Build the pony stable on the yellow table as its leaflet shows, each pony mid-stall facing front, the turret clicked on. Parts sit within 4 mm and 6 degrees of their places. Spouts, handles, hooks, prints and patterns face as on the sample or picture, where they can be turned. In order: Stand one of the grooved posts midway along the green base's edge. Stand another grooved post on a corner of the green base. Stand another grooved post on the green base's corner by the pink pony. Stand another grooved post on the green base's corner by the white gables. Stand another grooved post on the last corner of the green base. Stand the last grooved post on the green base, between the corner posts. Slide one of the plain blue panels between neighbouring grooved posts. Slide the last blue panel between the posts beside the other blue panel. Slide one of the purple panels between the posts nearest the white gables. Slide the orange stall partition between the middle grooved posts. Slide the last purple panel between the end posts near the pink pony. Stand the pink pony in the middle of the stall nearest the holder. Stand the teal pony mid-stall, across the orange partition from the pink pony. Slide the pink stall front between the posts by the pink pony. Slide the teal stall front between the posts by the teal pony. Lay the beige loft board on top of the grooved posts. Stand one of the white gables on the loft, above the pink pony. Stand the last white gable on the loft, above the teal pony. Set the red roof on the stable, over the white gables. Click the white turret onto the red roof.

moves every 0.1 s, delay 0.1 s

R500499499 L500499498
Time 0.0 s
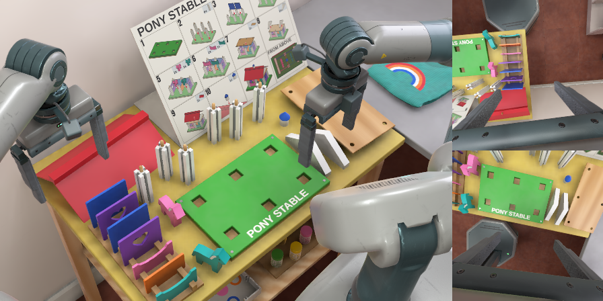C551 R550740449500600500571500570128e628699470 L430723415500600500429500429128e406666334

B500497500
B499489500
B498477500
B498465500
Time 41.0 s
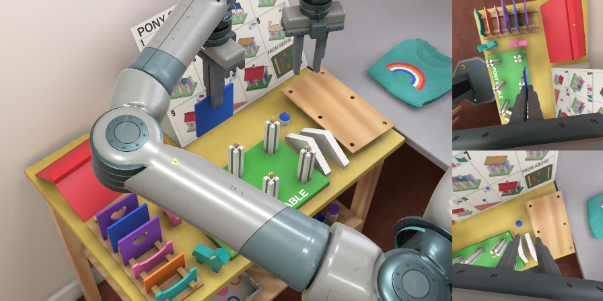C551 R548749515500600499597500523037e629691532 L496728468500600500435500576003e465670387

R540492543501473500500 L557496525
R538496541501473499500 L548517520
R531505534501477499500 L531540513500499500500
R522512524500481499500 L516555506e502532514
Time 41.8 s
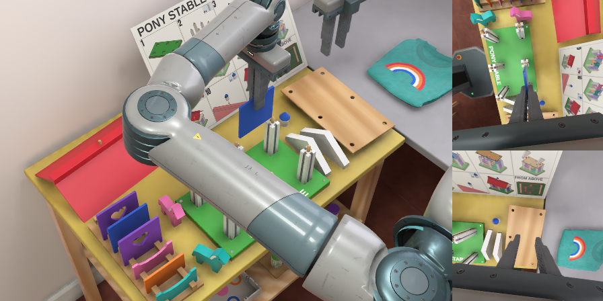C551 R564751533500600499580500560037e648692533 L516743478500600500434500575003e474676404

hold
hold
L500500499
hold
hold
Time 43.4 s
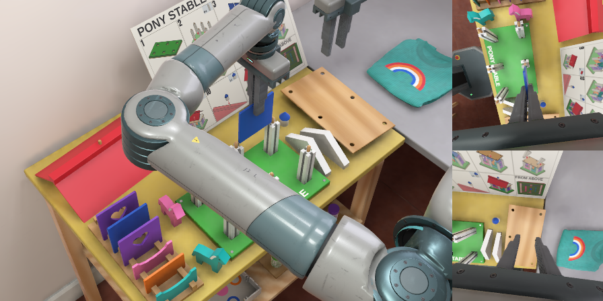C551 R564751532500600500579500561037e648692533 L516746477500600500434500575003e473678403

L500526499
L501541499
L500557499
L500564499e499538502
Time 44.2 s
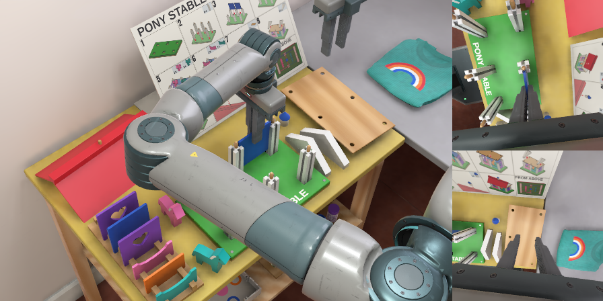C551 R564751532500600500579500561037e648692533 L516771477500600500435500576003e472693404

hold
L500500499
hold
hold
L500500499500500499513
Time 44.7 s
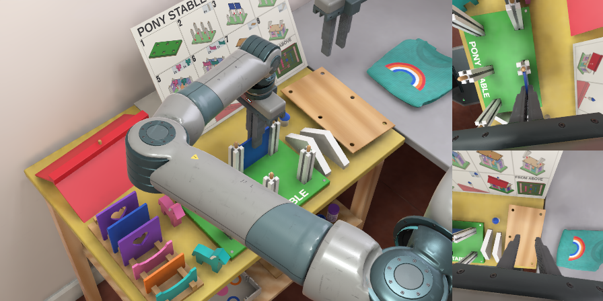C551 R564751532500600500579500561037e649692533 L516774477500600500435500576003e472694404

hold
hold
hold
L500497498
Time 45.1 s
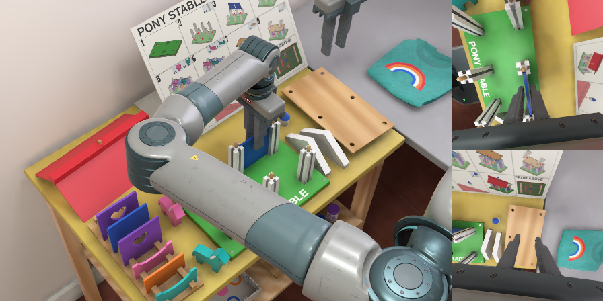C551 R564751532500600500579500561037e648692533 L516774477501600500435500576016e472695404

L500489498
L499478498
L495460495
L489449490
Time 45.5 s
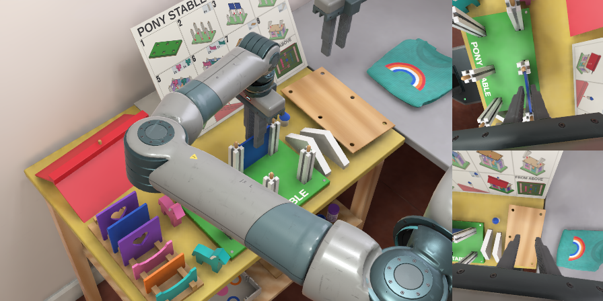C551 R564751532500600500579500561037e648692533 L516770477501600500434500576016e472694404

L474453477e484471473
R500499498 L459466465
L446482456
L441492451500500500504
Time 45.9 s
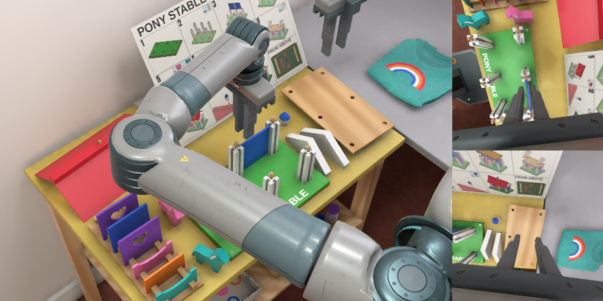C551 R564751532500600500579500561037e648693533 L507757471500600501435500576016e468685397

L439497450
L438499449
L438499449e480500439
L438499449
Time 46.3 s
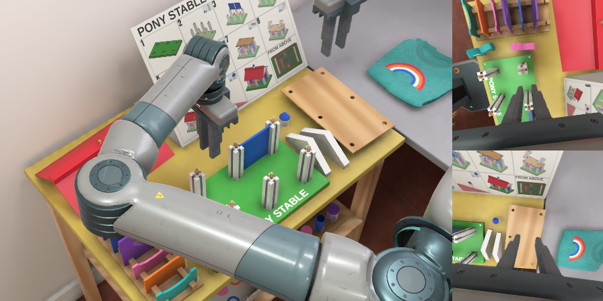C551 R564751532500600500579500561037e649693533 L488756456501600501435500576020e459685378

L438499449
L439499450
L438500449
L439502450e495503450
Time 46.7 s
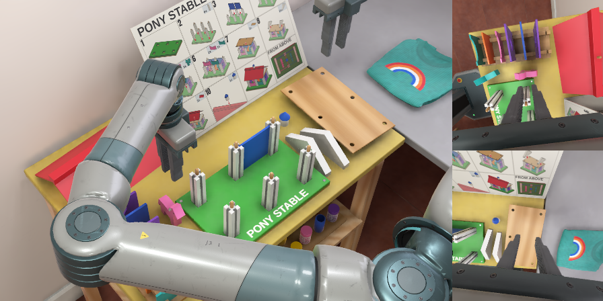C551 R564751532500600500579500561037e649693533 L469756441501600501435500576020e454685358

L442511452499501501500
L448520458
L464528470
L480529483
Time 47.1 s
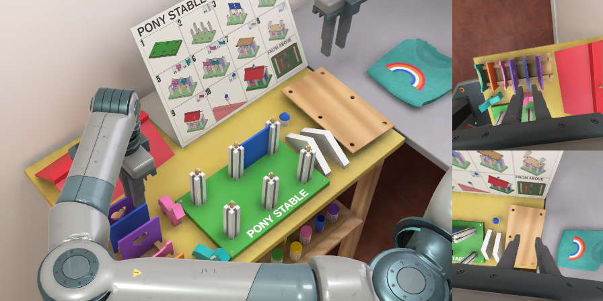C551 R564751532500600500579500561037e649693533 L451760427501600500435500576020e452687342

L493522493
hold
L500504499
hold
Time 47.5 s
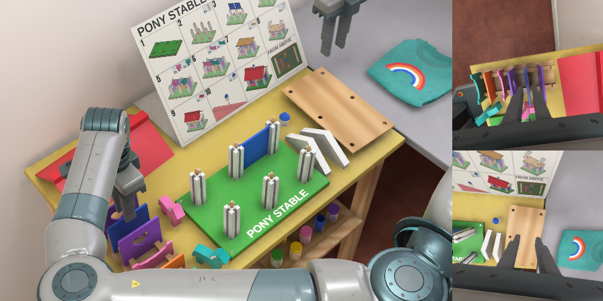C551 R564751532500600500579500561037e648693533 L448767424500600500435500576020e452691339

hold
hold
hold
L501499500
L501499501
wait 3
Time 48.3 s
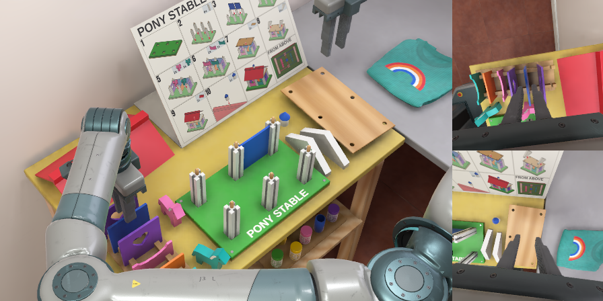C551 R564751532500600500579500561037e648693533 L448767424500600500435500576020e452691339

hold
L501508499
L501517499
L501524499500499500500
L501524499
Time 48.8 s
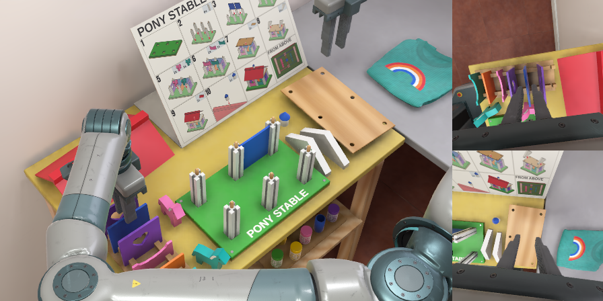C551 R564751532500600500579500561037e648693533 L448769424500600500435500576020e452692339

L501517499
hold
L501503500
L501501499500500500479
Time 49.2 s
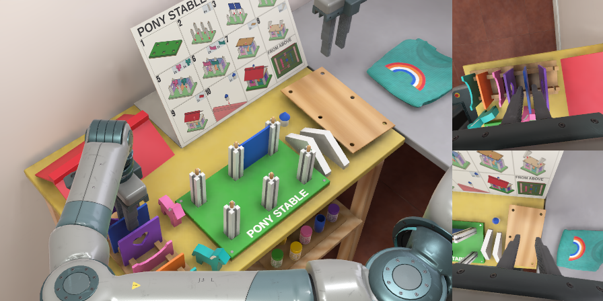C551 R564751532500600500579500561037e648693533 L448775424500600500435500576020e452695340

hold
hold
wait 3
L500491499
L500480499e499490502
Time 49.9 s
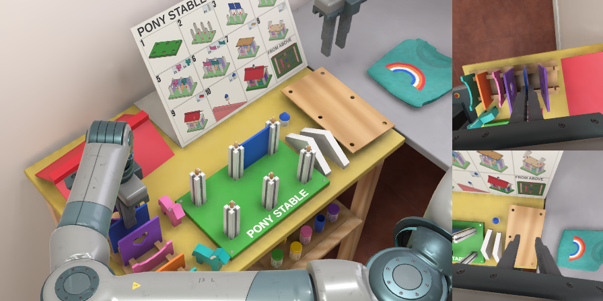C551 R564751532500600500579500561037e648693533 L448775424500600500435500576003e452696340

L501461500e500481502
L504445502e500474503
L512436508e501470508
L522435516
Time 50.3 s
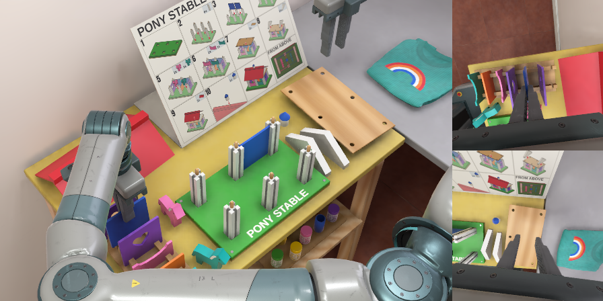C551 R564751532500600500579500561037e648692533 L448769424500600500435500576003e452691339

L534442524
L542448530
L548454534
L551458536e507475546
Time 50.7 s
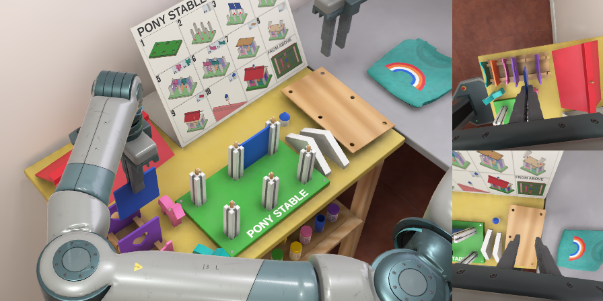C551 R564751532500600500579500561037e648693533 L456748430500600500435500576003e453682345

L552461537e509475547
L553462538e511476548
L554465539e514477551
L554469540e516479552
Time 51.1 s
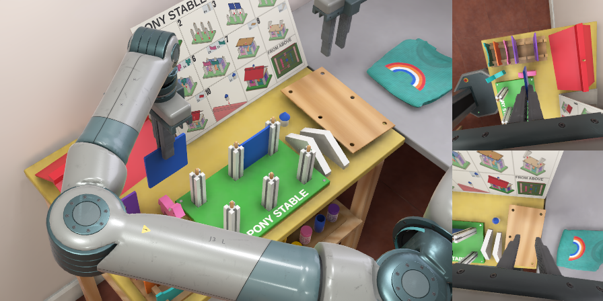C551 R564751532500600500579500561037e648693533 L472736442500600500435500576003e455674359

L555482539e517486552
L552497537e517494550
L539523528e511510539
L524543517e504523525
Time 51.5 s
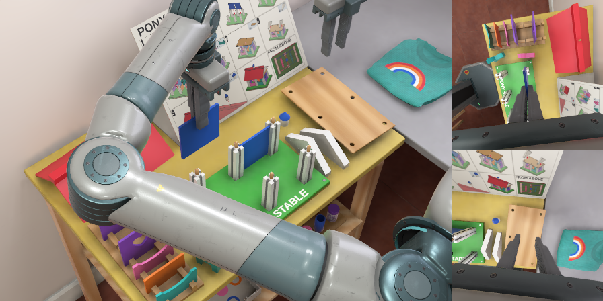C551 R564751532500600500579500561037e648693533 L488729454500600500435500576003e460669374

L511549507e499528513
L504542501
L501526499501499500500
hold
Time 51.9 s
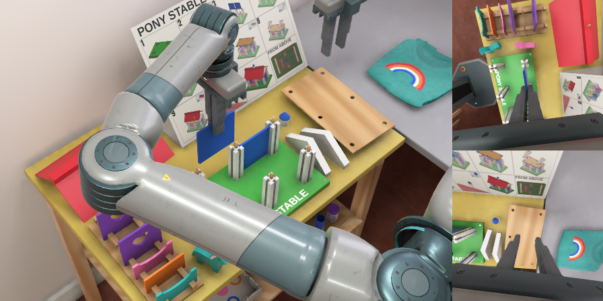C551 R564751532500600500579500561037e648693533 L494740459500600499434500576003e461675381

hold
L500501498500500500500
L500500498
hold
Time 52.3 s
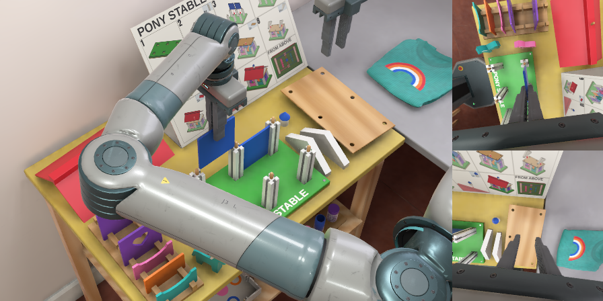C551 R564751532500600500579500561037e649693533 L495745459500600500434500575003e461677381

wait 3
L500499498
hold
hold
L500501498
L500504498
L500508498501500500500
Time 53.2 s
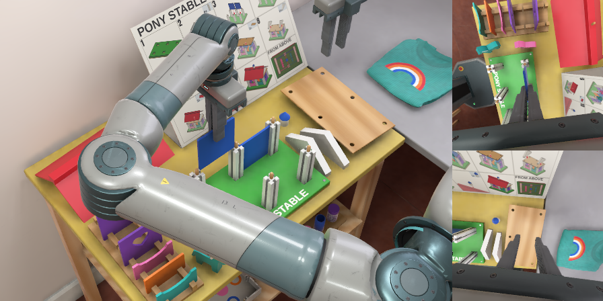C551 R564751532500600500579500561037e649693533 L494746459500600500434500575003e461677380

L500513498
L500526498
L501541499
L501556499e498533503
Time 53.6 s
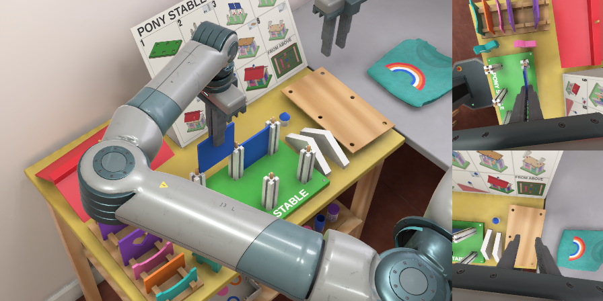C551 R564751532500600500579500561037e649693533 L494751458500600501434500575003e460680380

L501564499e499536504
L500557499
L500542499
L500524499
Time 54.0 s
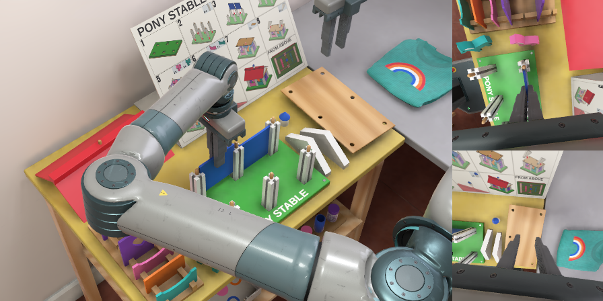C551 R564751532500600500579500561037e649693533 L494769458500600500434500575003e460690381

hold
hold
hold
hold
hold
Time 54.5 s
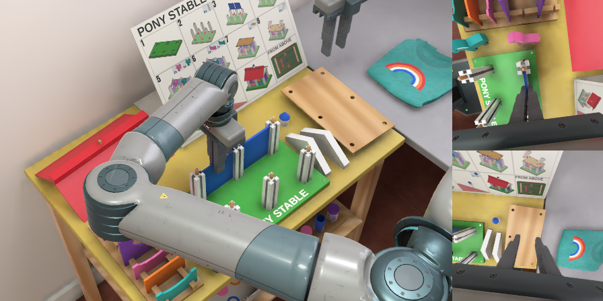C551 R564751532500600500579500561037e649693533 L494773458500600501434499575003e460693381

L501500498500500499513
hold
hold
L500499499
